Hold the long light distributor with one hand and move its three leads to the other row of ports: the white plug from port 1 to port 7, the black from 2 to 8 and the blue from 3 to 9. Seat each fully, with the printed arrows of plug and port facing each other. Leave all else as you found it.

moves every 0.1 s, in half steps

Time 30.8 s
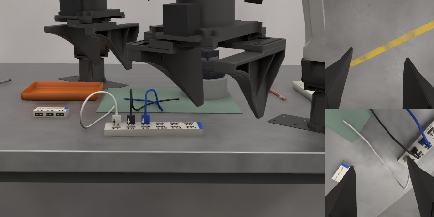C514 R479533448502600501578499438075 L519533372499600501577502437075

R500500500500500500485 L500500500500500500487
R493494494495498503500 L495494513496506502500
R483484486486492504481 L485486535488514503500
R475480483481486507500 L481480564483526506500
R468480484479480507485 L475470589477538508500
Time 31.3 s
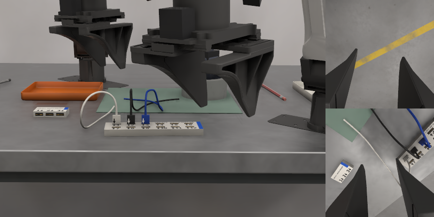C514 R478533447502600499580498440035 L518533378500600501573501432062

R467478485478476510500 L473464598474544514500
R467478486476474511491 L478468596473544517500
R475480489479470512500 L487482592474542516500
R487484491479468512500 L492496587477542517500
R493486490479466512500 L494506584478542519500
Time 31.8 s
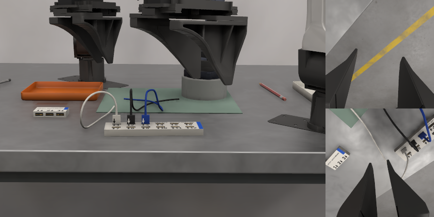C514 R475531446499600491587497451021 L516529399491599491553498415062

R495488489477466513500 L494512582477542522500
R498490490477464513500 L494516578479540525500
R496490486475464513500 L494520573478540530500
R495492485475464513500 L490526570484538532500
R494496483474466514500 L486532570488538536500
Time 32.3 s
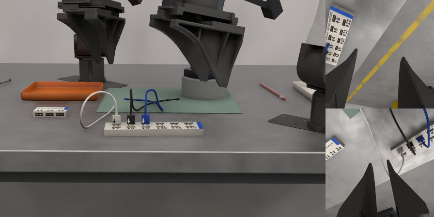C514 R476531446496598482595498468021 L518533417476596488531495405062

R497498484475468513500 L476538568492538541500
R500498485477470513500 L466542566494538545500
R500496487481476511500 L454544563497538550500
R500494491 L443544559500536553500
R497492495487488506500 L433538551501532555500
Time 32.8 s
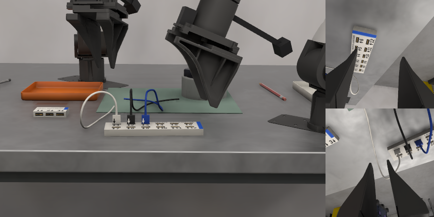C514 R476533445495597476598500480021 L517541428458590491513497401062

L426530540504526556500
L433518531504520547500
L446508521
R497490497493496503500 L460500514
R497490497
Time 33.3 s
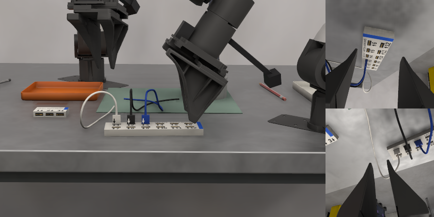C514 R476533445495597474598501482021 L510547432440580497505500400062

hold
hold
L488496508500506509496
L469490505501500511500
L448484502500496513500
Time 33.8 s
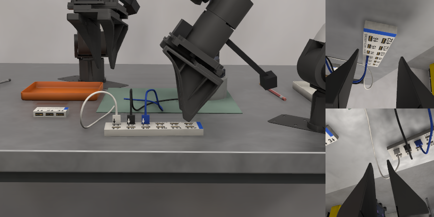C514 R476533445495597474598501482021 L508547432437578497504500400058

L441498505500494515500
L442514507502494514500
L454516510504498514500
L471516513508502512500
L489516514
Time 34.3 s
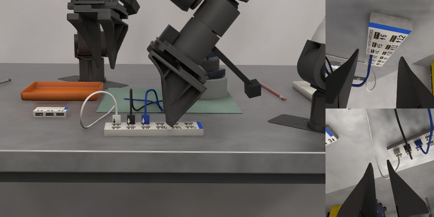C514 R476533445495597474598501482021 L501549434434575498504501400058

L500518513
hold
hold
L496516502505498502497
L497524497503496503497
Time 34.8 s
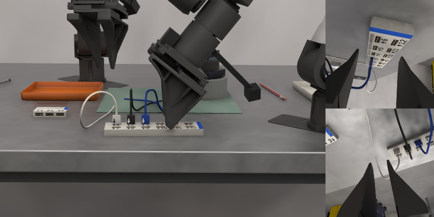C514 R476533445495597474598501482021 L501550434433574499504502400055

L500530496
L505534497505496497500
L515536500506496493500
L521534502506498489500
L521532503
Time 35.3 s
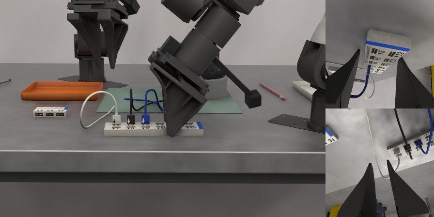C514 R476533445495597474598501482021 L502553433434575499505503400055

L521532503504498489460
L521532503504498489460
L521532503504498489460
L522532505506500489490
L522532505506500489490
L522532505506500489490
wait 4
L505490502501510497500
L490456498499520503500
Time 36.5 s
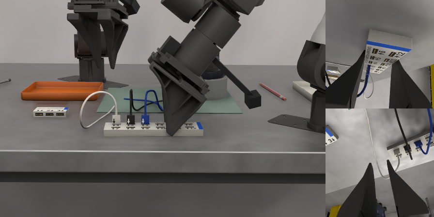C514 R476533445495597475598501482021 L502553433434575498505502400039

L480452500499532503500
L469456505498542501500
L451462507497546508500
L446480507494544511500
L470508507496532506500
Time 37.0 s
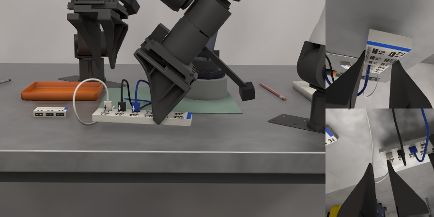C514 R476533445495597474598501482021 L497548432433574508489501401039

L489524505500520504500
L495524503500512504500
L501528502501506502500
L515536504502504495500
L524538504502504490500
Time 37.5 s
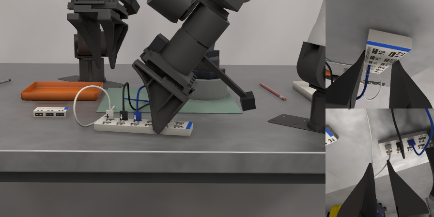C514 R476533445495597474598501482021 L498553433436575513482501402039

L520528504
L519526502
hold
hold
R508500488498500505500 L537532503502500481500
R519514478501502506500 L554542504503498472500
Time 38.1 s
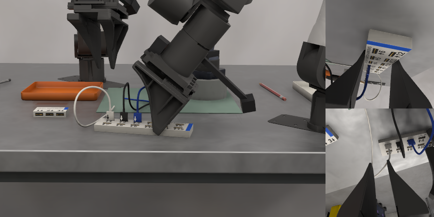C514 R476533445495597474598501482021 L498553433435575513481501402039

R525538462 L579560505502496462500
R523566450497504508500 L607576508503496448500
R504584447497502508500 L634594509503496435500
R487584449 L656608510505496425500
R481570463494502507500 L658608509504494423500
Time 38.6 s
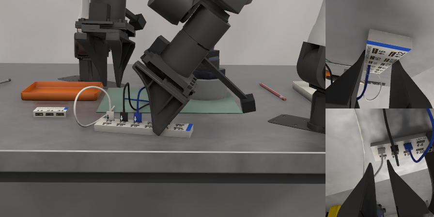C514 R479541439493597475598503482021 L498554434436576514481502402039

R481558482499500507500 L657608507
R481542491501500506500
hold
hold
hold
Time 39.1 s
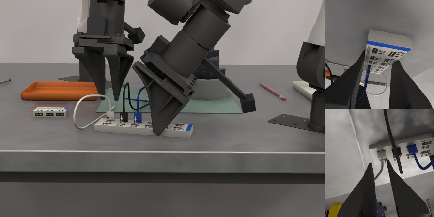C514 R478546437492596474598503482021 L499555434437577514481503402039

hold
R498536496502500504500
R508546494502502504500
R509556491
R505562491502502504500
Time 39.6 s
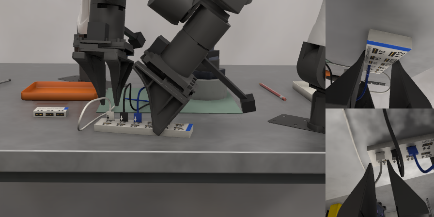C514 R479548436492596474598503482021 L499555434437577514481503402039

R492558493503502505500
R482548495503500505500
R480536494
hold
hold
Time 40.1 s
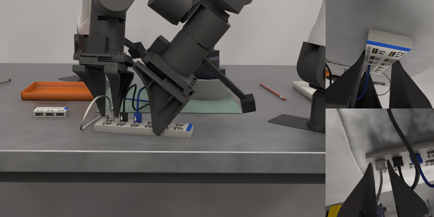C514 R479552436492596474598503482021 L499555434437577514481503402039

hold
hold
R487524501504500505479
hold
hold
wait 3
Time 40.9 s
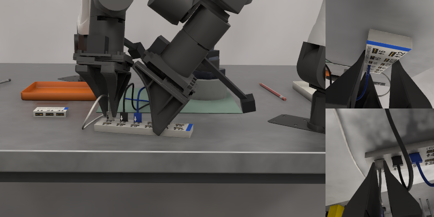C514 R479552435492596474598503482012 L499555434437577514481503402039

R486524502505500506510
R484524503505500506509
hold
hold
R490514498498498505500
R501502493491494504500
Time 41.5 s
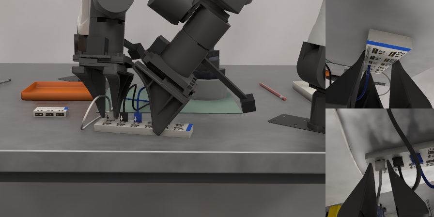C514 R479553435492596474598503482021 L499555434437577514481503402039

R507496490488492503500
R507494492488492503500
hold
R503492492490494502479
hold
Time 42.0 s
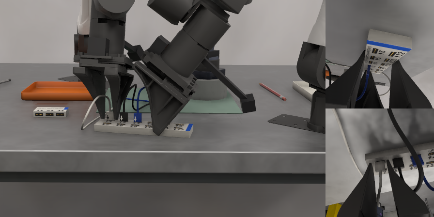C514 R479553435492596472599503483021 L499555434437577514481503402039

hold
hold
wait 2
R501494493492496502510
R501494493492496502509
hold
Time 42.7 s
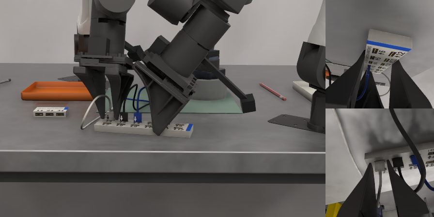C514 R479553435492596471599503484021 L499555434437577514481503402039

hold
R502494499496500502500
R503498505505504502500
R502500510510506502500
hold
R502500508510506502479
R503504505
hold
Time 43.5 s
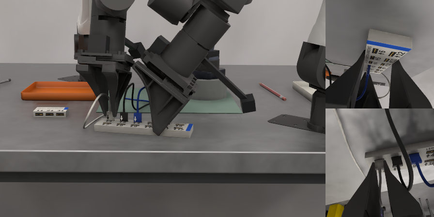C514 R480552436492596473598503482012 L499555434437577514481503402039

R500508504506504504500
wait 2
R503472483491502500500
R503440463478500495500
R506426455472500493500
R508416450468500493500
R512408448465500492500
R514400445464498493500
R514394443461498492500
R515388441458498491500
R515382436
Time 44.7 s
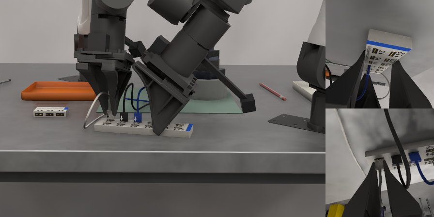C514 R479550435492596472598503482012 L499555434437577514481503402039

R515386436458498491500
R508428450472498493500
R497488484497498497500
R490530507516496501500
R485550516525496502500
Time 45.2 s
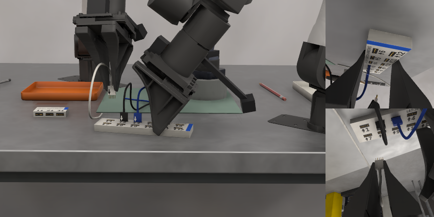C514 R480540429495591460598497482012 L499555434437577514481503402039

R482560519530496504500
R482558519529496502500
R489542514522496501500
R496524506
R500512500508498498500
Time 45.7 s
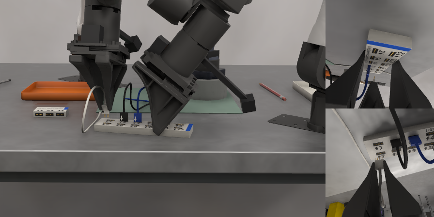C514 R478548431493596472598502482012 L499555434437577514481503402039

hold
R502508499505498497500
hold
hold
R508502494500498496500
R514498487495498494500
R516496486494498492500
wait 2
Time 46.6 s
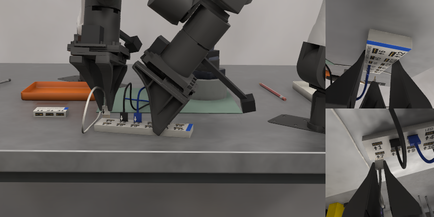C514 R478548431494596471598501482012 L499555434437577514481503402039

hold
hold
R504520498504500498500
R498538505510500502500
R496548511514500502500
R495552513515500504500
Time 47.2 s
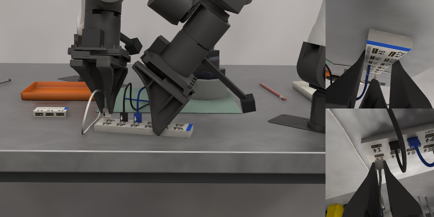C514 R478550431494596473598501482012 L499555434437577514481503402039

hold
L655600506502494427500
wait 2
R494550525517500503500
R491564537521500503500
R489576547527500505500
R486586555529500506500
R484592562534500507500
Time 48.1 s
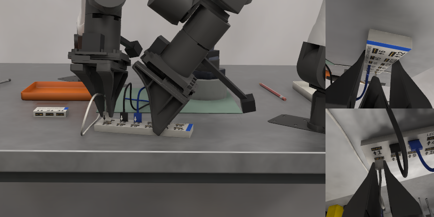C514 R478551431494596474598502482012 L499555434437577514481503402039

R483596567536500507500
R481600575539500508500
R479604580544500509500
R478606587546500510500
R477606590547500511500
R480590575540500510500 L654600504
R484570556532500507500
R489550538522500505500
R493526523512500503500
R499496507502500499500
R504470494492500497500
R505464491490500498500
R505464491
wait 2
L627584503503494439500
L602568502502496451500
L576550503501496464500
L550536503502498475500
L525522506503500488500
R503466492492500497510 L505508506503500497513
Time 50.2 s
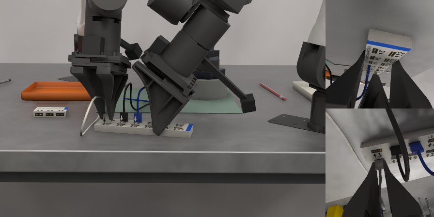C514 R478552431494596473598501482012 L498554433436575513481501402039

R503466492492500497509 L503506505504500498500
L502506504
R503466492
R504464494 L504508500
R509446500493500499500 L521512502502502495500
R513424509495502498500 L538514502502506495500
R510398517496502500500 L544516500
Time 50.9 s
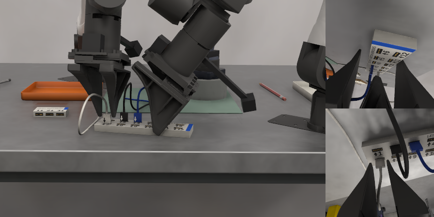C514 R479550432494596473598502482021 L498553434435575515480502402052

R508376523494502501500 L548520500
R518374534493504503500 L551528501503504488500
R527392545495504504500 L554538504504502480460
R541460545503504505500 L557546505504500474460
R543532537508504507500 L565554508503498468460
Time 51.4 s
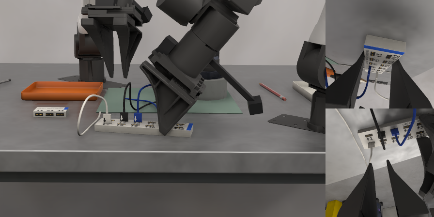C514 R484535436494595470599501484021 L500553433434574516479502402039

R524574518509504509500 L590570509503496454500
R496594502509504509500 L617586510504496441500
R482592489 L646604510504494428500
R481576482503504507500 L668618511504494417500
R484552483 L672618509503494415500
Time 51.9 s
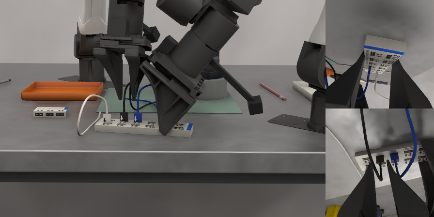C514 R486546438492597476599504483021 L501554434436575517478504402039

L669614508
hold
hold
R494538487500496500500
R499554483499494494500
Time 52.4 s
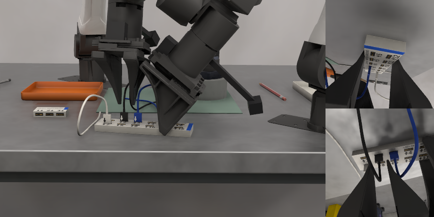C514 R486547436492596474598503483021 L502555435437575517478504402039

R498560486
R497560493505494496500
R499546498
hold
hold
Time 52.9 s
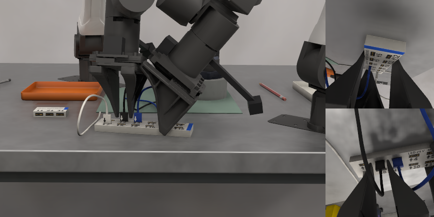C514 R485552435493596473599502484021 L502555435437575517478504402039

hold
hold
R500524504505496497479
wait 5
R504500494497498497500
R507476481489500494500
R511452471481500493500
R513430461474500492500
R515418456470500492500
R517408450467500491500
R519400445465500490500
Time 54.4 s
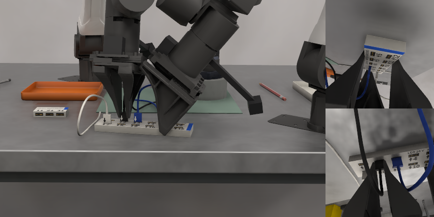C514 R485552434494596473599502484012 L502555435437576517478504402039

R520392442462500489500
R521384440459500488500
R522378437457500487500
R523374435454500486500
R524382432
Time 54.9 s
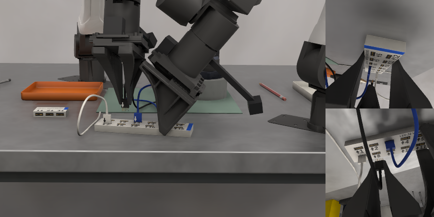C514 R486545432495594467599499484012 L502555435437576517478504402039

R513436457476500491500
R501496484499498498500
R493534503516498501500
R488554512524498504500
R485564516528498505500
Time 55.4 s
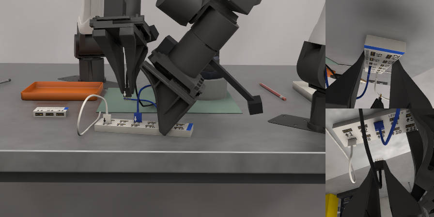C514 R487541428497592461599497484012 L502555435437576517478504402039

R482560517530498504500
R485546516523498503500
R493530508516496501500
R497518503511496499500
R501512502
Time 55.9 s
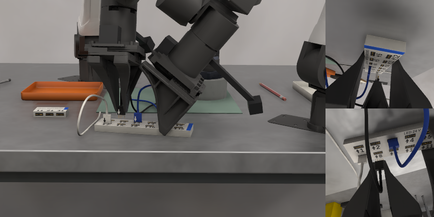C514 R484548430494595471599501484012 L502555435437576517478504402039

hold
hold
R502524504507498501500
R501538506510500502500
R500546509512500503500
R499548512512500503500
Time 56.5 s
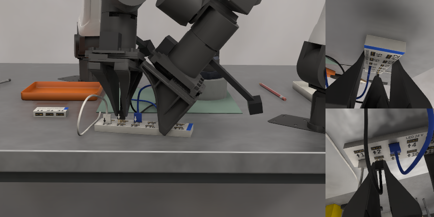C514 R484551430494596473599502484012 L502555435437576517478504402039

hold
R498536510
R498536510510500502500
hold
R497538512
R494550525515500504500
R491564537520500506500
R487576548525500506500
R484586556530500508500
R482592561533502509500
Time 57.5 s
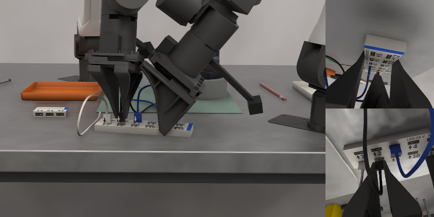C514 R485551430493596473599502484012 L502555434437576517478504402039

R480596566535502510500
R480602571540502510500
R479606578543502511500
R477608583545502512500
R476610586
R479592574540502510500
R484570556530502508500
R489548538522500505500
R494526520512500503500
R500496504502500499500
R505470491492500497500
R506464489490500498500
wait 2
L639592506502494433500
L610574505502496446500
L581554505501496460500
L553536504502498475500
L527520505503500488500
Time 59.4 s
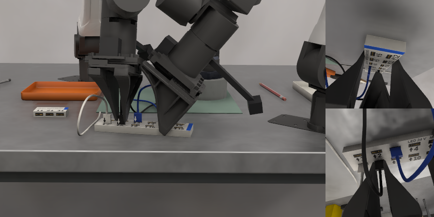C514 R485552430494596473599502484012 L501554434436575516478502402039

R504468489492500497510 L505508506503500497513
R504468489492500497509 L503506507504500498500
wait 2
R505464491 L508510498
R510448502 L533518491497494493500
R514428511495502498500 L560526486492490488500
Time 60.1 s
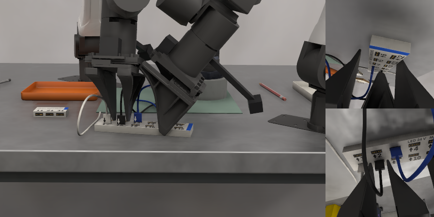C514 R485552430494596473599502484021 L501553434435574517478503403052

R513400518 L569528484
R513378525494504501500 L569530484492490488500
R519370533492504502500 L566536485496492482500
R526386543495504503500 L565544492497494475460
R536452545501504506500 L565550499502496471460
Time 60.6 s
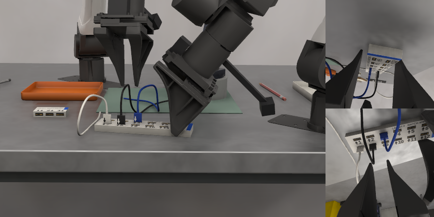C514 R488536434495595470599501484021 L505553433433573513481500402040

R538522535506504508500 L571556507504496465460
R519566518508504507500 L589568512506496455490
R492588502509504509500 L612580515507496444490
R478590490 L633592516509494432490
R480578485503502507500 L652602514509494423500
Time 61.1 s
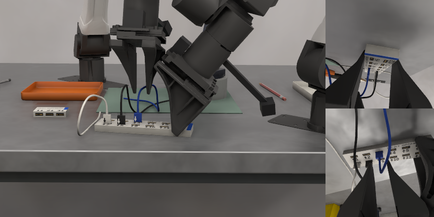C514 R492544438492596475599504485021 L506554433434574514481502402039

R482554484 L653602513506494422500
hold
L651596512505494425500
hold
R490524493
R495538485500498500500
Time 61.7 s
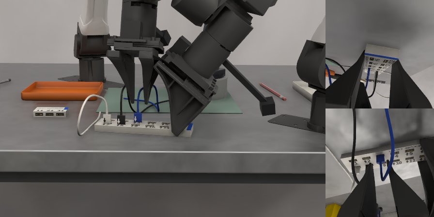C514 R491546436492596474599504484021 L506555434435575515481502402039

R503554477500496496500
R502562479
R500562487503496497500
R502552495
hold
